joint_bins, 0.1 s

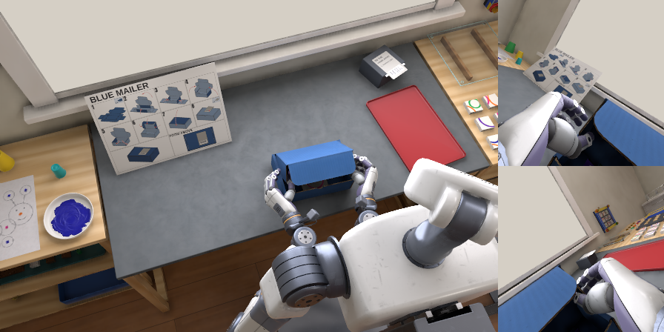R joints -5 21 -53 109 -80 -72 159, 456 -96 119, 91 32 -25, 38 -89 26, 0, tips 17 42 124, 21 58 126, 4 53 124, -12 49 120, -27 52 109. L joints -13 25 -43 112 -82 -56 163, 456 127 114, 87 -42 -24, -48 -83 -27, 22, tips 21 -28 124, 23 -66 126, 7 -64 127, -12 -61 121, -28 -62 110. Torso joints 753. Base. Camera -97 369 1349, 44 -11 -89, -24 -97 0

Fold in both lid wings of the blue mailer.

128 128 128 128 128 127 127 0 128 127 129 128 128 128 128 128 128 128 128 128 128 128 128 128 128 128 128 128 128 128 223 128 133 128 128 123 129 127 121 128 128 123 129 128 122 127 128 128 128 128
